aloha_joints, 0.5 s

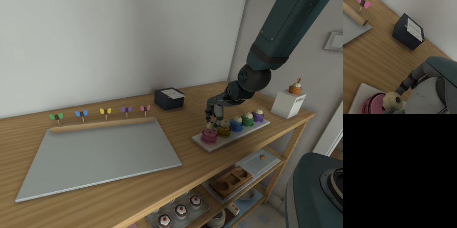R joints 47 18 143 -17 0, 348 -289 902, 0 0 -100, 68 -73 0, 17, tips 16 25 124, 15 69 125, 7 45 65. Torso joints 636. Base. Camera 268 265 1213, 36 -81 -47, -90 -44 7
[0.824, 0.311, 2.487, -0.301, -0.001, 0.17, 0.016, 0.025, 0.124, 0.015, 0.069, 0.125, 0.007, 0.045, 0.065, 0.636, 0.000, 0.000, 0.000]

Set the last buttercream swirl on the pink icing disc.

[0.824, 0.362, 2.490, -0.355, -0.002, 0.02, 0.017, 0.031, 0.122, 0.016, 0.063, 0.124, 0.007, 0.045, 0.065, 0.636, 0.000, 0.000, 0.000]
